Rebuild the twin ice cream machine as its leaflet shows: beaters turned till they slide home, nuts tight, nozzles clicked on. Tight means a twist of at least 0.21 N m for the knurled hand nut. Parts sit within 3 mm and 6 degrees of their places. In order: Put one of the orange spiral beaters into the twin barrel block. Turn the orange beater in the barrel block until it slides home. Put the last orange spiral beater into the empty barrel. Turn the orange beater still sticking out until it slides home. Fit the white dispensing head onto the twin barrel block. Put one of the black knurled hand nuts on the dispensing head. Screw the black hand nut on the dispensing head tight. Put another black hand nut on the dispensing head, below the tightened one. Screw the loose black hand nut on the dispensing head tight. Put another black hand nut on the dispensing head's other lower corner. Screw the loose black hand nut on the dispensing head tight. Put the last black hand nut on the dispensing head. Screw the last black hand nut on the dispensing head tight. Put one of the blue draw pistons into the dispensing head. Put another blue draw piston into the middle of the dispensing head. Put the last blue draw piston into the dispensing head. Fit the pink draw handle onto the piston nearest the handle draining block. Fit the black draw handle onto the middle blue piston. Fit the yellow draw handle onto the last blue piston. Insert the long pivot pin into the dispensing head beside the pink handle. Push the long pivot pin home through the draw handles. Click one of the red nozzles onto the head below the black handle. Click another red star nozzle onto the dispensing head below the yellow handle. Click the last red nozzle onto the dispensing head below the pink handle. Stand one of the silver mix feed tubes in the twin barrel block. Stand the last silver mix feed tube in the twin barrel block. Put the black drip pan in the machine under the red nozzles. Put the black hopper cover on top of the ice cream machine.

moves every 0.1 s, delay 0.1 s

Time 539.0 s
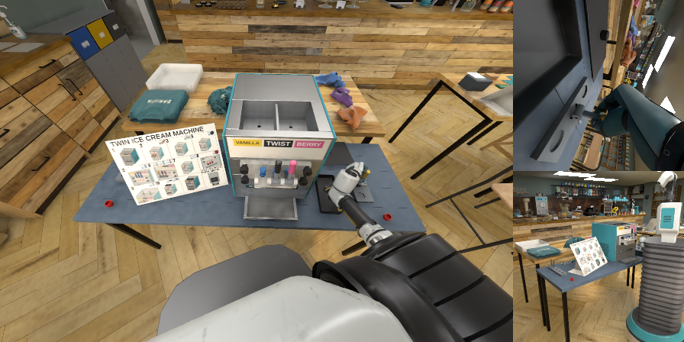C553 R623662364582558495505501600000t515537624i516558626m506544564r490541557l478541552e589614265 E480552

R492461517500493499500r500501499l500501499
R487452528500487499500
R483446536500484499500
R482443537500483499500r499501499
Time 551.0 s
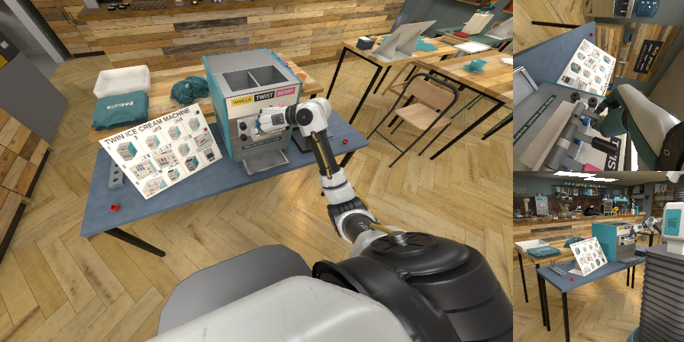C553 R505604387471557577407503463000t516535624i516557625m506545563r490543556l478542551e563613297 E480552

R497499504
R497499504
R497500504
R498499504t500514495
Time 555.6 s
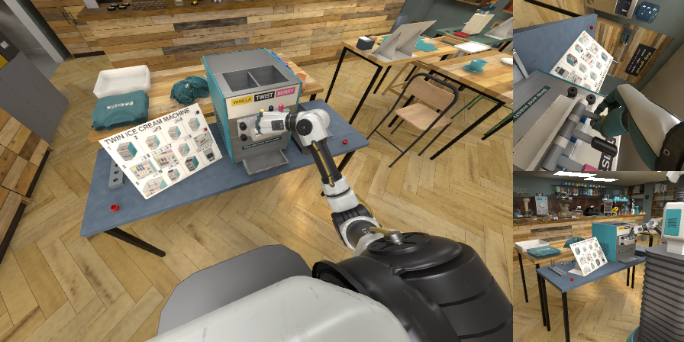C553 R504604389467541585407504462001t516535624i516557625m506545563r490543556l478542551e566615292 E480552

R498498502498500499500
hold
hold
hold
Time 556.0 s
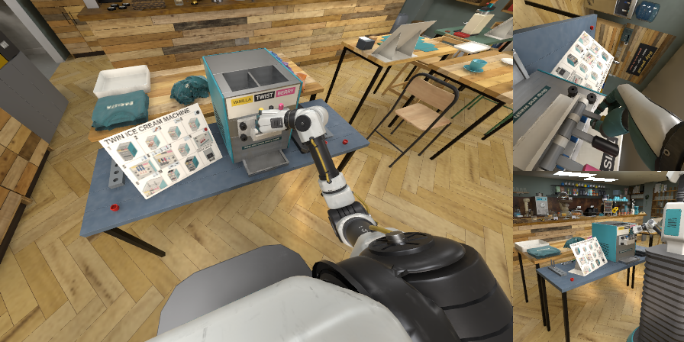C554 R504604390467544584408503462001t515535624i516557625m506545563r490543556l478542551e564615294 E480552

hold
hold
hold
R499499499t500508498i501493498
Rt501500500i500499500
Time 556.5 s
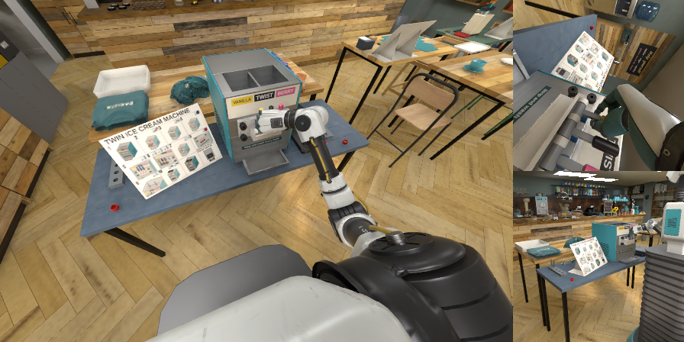C553 R504605390467544584408503462001t515535624i516557625m506545563r490543556l478542551e564615294 E480552

Rt500498500i500502500
Rt500496500i500504500
R499498498t500494500i500507500m500500502r500499502l500499501
R500497497i499506500m500497504r500498505l501497503
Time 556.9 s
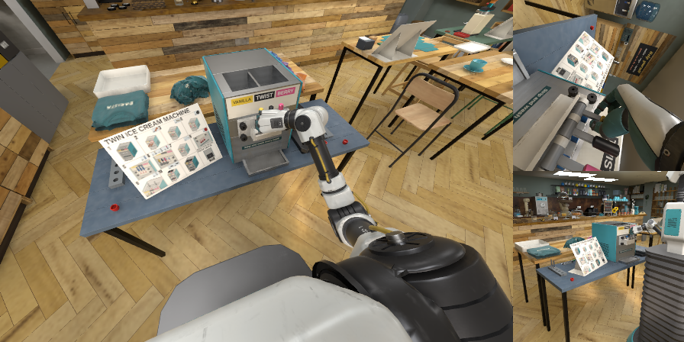C554 R504605390467544584408503462007t515531625i516561625m506545563r490543556l478542551e564615294 E480552

R501495494t500497500m500500505r500499504l500499504
R503493490m500500504r501497504l500499503
R506490483m500502505r500498504l500501504
R507488479m500500506l501499504
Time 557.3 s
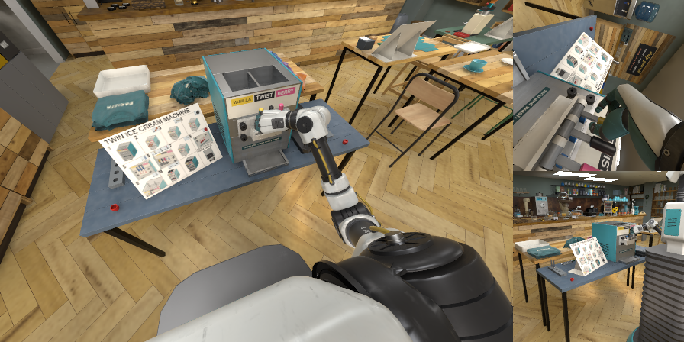C554 R505603386467544584408503462012t515528625i515566625m507544569r490540562l478540556e569615292 E480552

R507489480r500500502l501499504
R504491485m500499503r500500502
R501494491
Rr500501501
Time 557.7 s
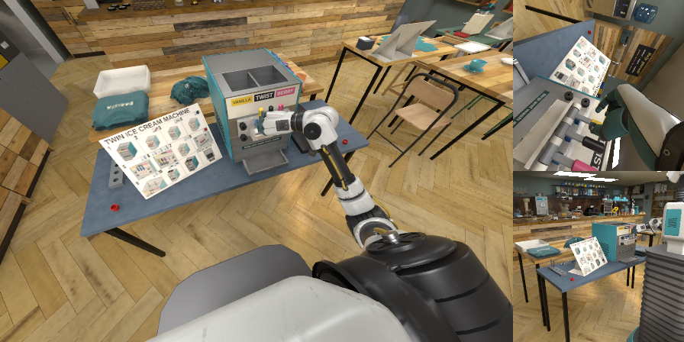C553 R507600381467544584408503462012t515528625i515566625m507543574r490539565l479539559e576612289 E480552

Rr500501501
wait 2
Rt500499500i500502500
Rt499491502i499512502
Rt499477502i499523502
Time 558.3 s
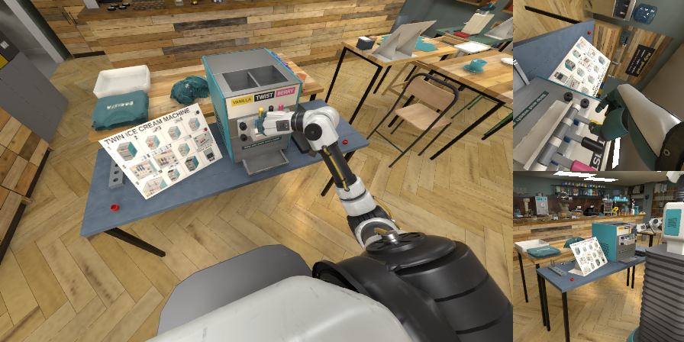C553 R507600380467544584408503462016t515526625i515569626m507543574r490540566l479539560e576612289 E480552

Rt500468500i500533499
Rt501470497i501526497
Ri501516496
hold
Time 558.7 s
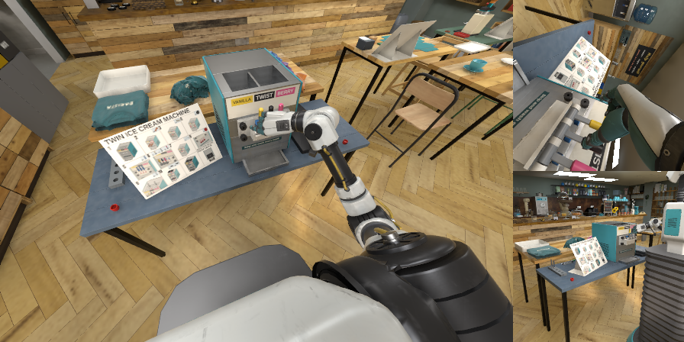C553 R507600381467544584408503462067t515491624i515603625m507543574r490540566l479539560e576612289 E480552

Rt500497499
hold
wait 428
B500501500
B500504500
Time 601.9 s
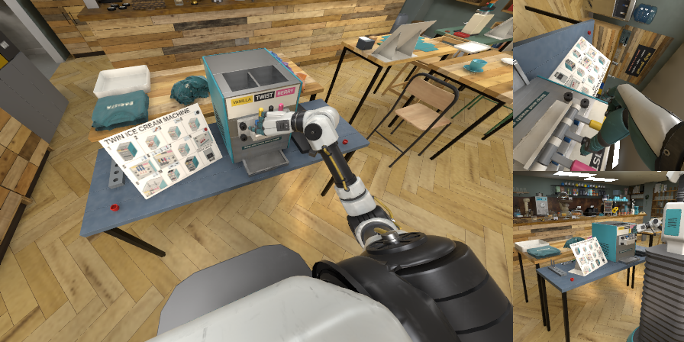C553 R507600380467544584408503462071t515488623i515606624m507543574r490540566l479539560e576612289 E480552

B500509500
B501514499
B501519499
B501523499
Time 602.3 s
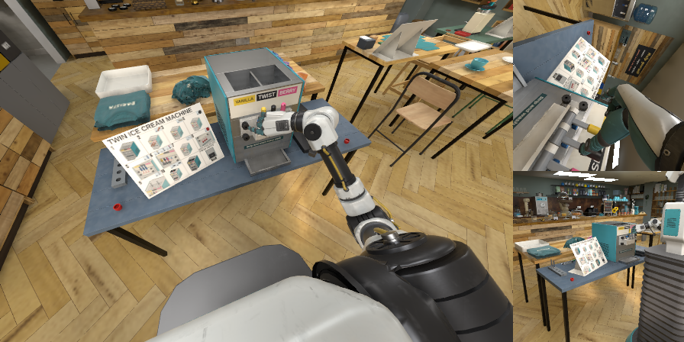C554 R507600380467544584408503462071t515488623i515606624m507543574r490540566l479539560e575613289 E480552

B501527499
B501532499
B501536499
B501540499
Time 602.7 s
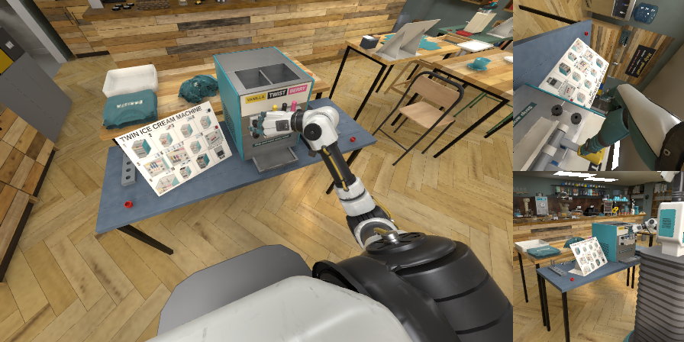C554 R507600380467544584408503462071t515488623i515606624m507543574r490540566l479539560e575613289 E480552

B502544499
B502548498
B502551498
B502555498
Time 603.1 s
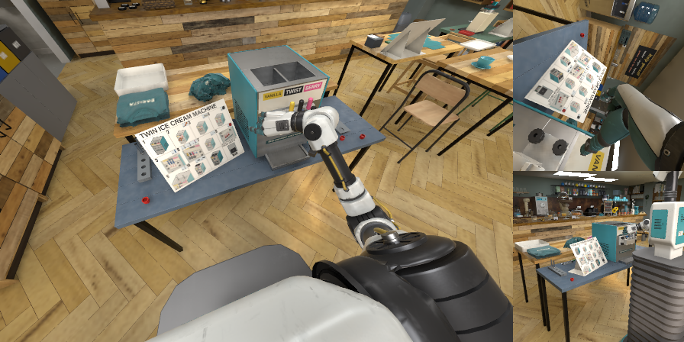C554 R507600380467544584408503462071t515488623i515606624m507543574r490540566l479539560e575613289 E480552

B502559498
B502562498
B503564498
B503567498
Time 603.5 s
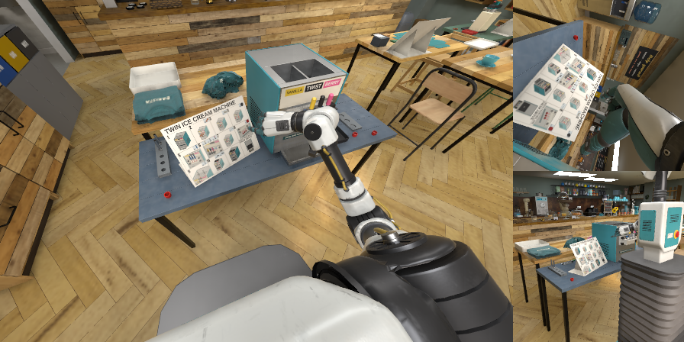C553 R507600380467544584408503462071t515488623i515606624m507543574r490540566l479539560e575613289 E480552

B502569498
B502570498
B503572497
B503573497
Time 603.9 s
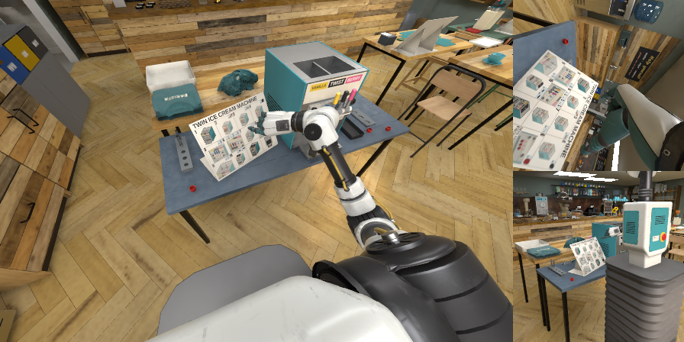C553 R507600380467544584408503462071t515488623i515606624m507543574r490540566l479539560e576612289 E480552

B503575498
B503575498
B503576497
B503575497
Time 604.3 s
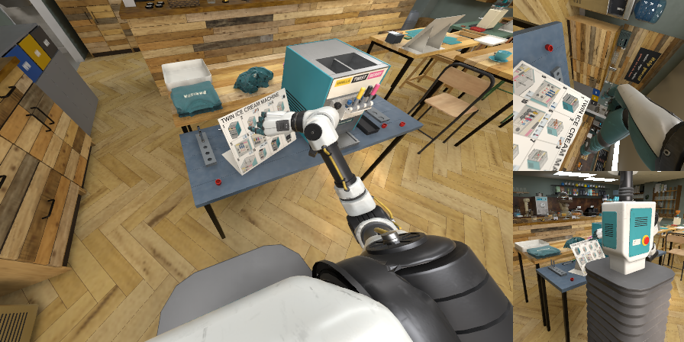C553 R507600380467544584408504462071t515488623i515606624m507543574r490540566l479539560e576612289 E480552

B503577497
B503576498
R498498499 B503575498
B503574497
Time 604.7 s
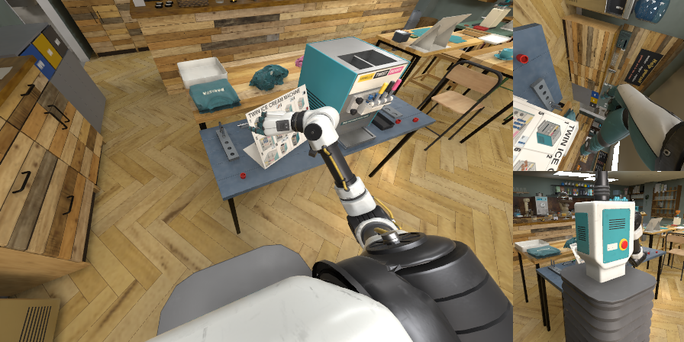C553 R507600381467544584408504462071t515488623i515606624m507543574r490540566l479539560e576612289 E480552

B503573497
B502571498
B502568498
B502567498
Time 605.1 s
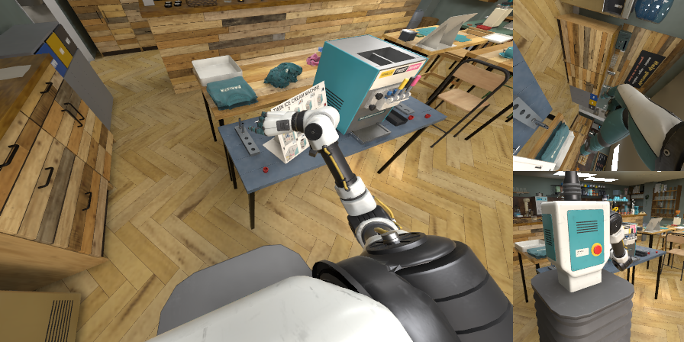C553 R508600381467544584408504462071t515488623i515606624m507543574r490540566l479539560e577612289 E480552

B503565498
B503561498
B502559498
B502556498
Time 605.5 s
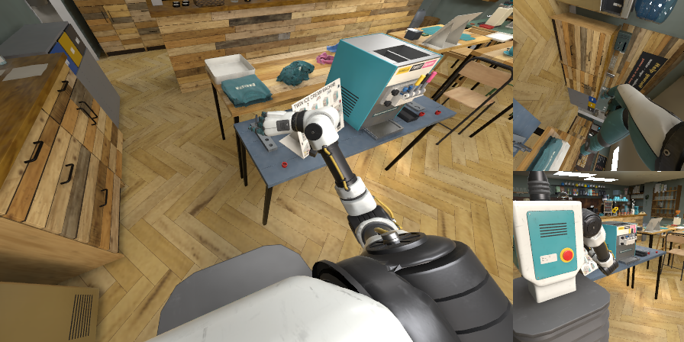C554 R508600381467544584408503462071t515488623i515606624m507543574r490540566l479539560e577612289 E480552

B502552498
B502549498
B501546498
B501541499
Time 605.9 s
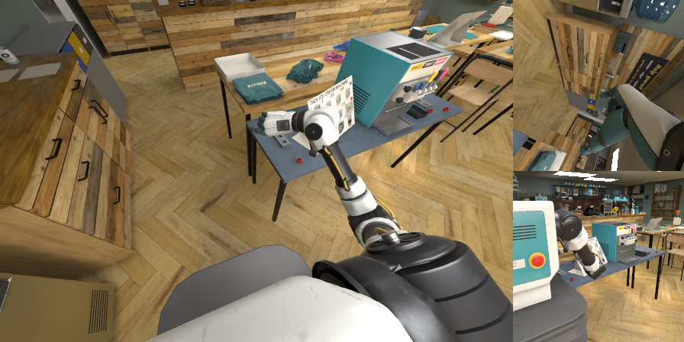C553 R508600381467544584408504462071t515488623i515606624m507543574r490540566l479539560e577612289 E480552

B502537499
B502533499
B501528499
B501524499
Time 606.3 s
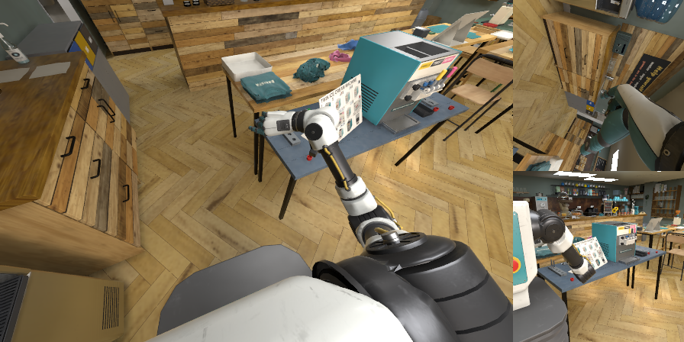C553 R508600381467544584408504462071t515488623i515606624m507543574r490540566l479539560e577612289 E480552

B501520499
B500515499
B500510500
hold
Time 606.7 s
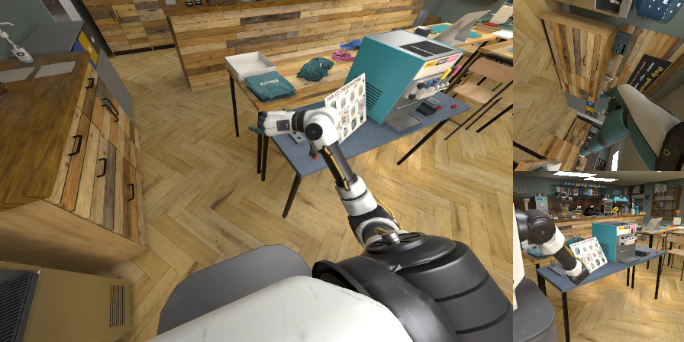C553 R508600381467544584408504462071t515488623i515606624m507543574r490540566l479539560e577612289 E480552

B501501500
B503500500
B507501499
B512501499
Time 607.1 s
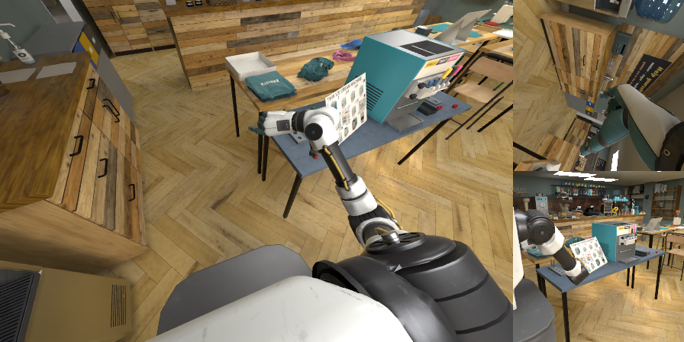C553 R507600381467544584408503462071t515488623i515606624m507543574r490540566l479539560e576612289 E480552

B516502499
B520502498
B524502498
B528503498
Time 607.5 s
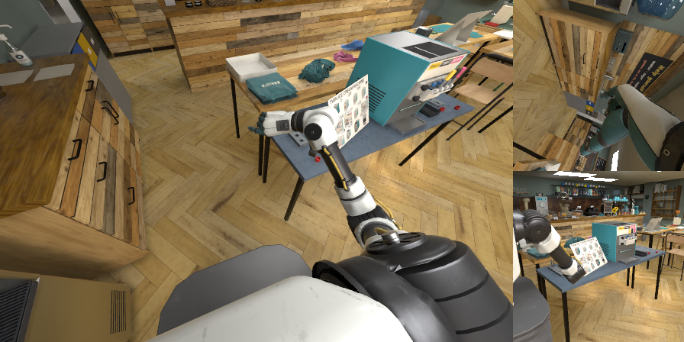C553 R507599381467543584408503462071t515488623i515606624m507543574r490540566l479539560e576612289 E480552

B531503498
B534503497
B537503497
B540504497
